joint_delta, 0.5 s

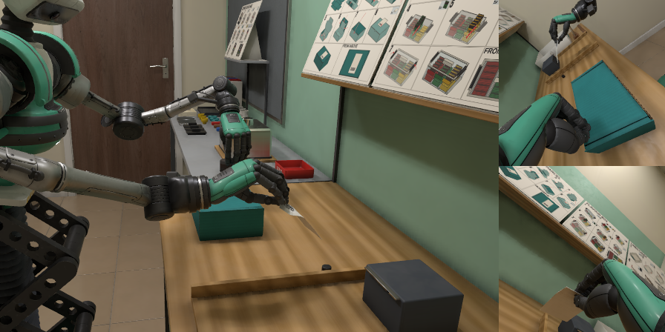R joints 47 87 -70 123 -52 -50 128, 553 -327 183, 85 -1 -53, 53 0 85, 0, tips 15 40 124, 21 51 125, 4 53 125, -12 50 121, -27 49 109. L joints 56 26 -31 85 75 -92 -50, 547 105 134, 0 -1 -100, -9 100 -1, 0, tips 14 -39 124, 21 -48 125, 4 -49 124, -12 -51 122, -28 -53 110. Torso joints 217. Base. Camera 313 -1041 459, 24 93 -28, 97 -24 3

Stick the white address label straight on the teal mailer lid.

R526372447607567347296500t501510497i499494498m500497499r500501500l500500500 L500500500501500500500500t501496499i501498500m500500500r500500500l500500500 B500500500
